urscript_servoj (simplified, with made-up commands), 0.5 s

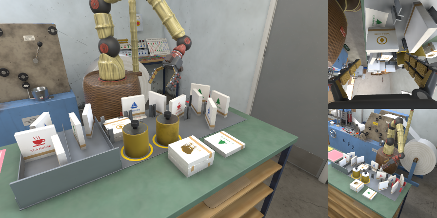R joints -44 -7 55 95 -41 69 146, 406 126 159, 18 -69 -70, 97 25 0, 132. Torso joints 249. Base. Camera 1180 -327 456, -76 48 -43, 53 85 1
servoj([-0.7692, -0.1163, 0.9517, 1.6582, -0.7207, 1.2099, 2.5452])
rq_move(0)
set_torso([0.249])
set_base([0.000, 0.000, 0.0000])

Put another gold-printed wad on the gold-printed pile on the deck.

servoj([-0.7608, -0.0937, 0.9719, 1.6454, -0.7256, 1.1835, 2.5739])
set_base([0.000, 0.000, -0.0001])
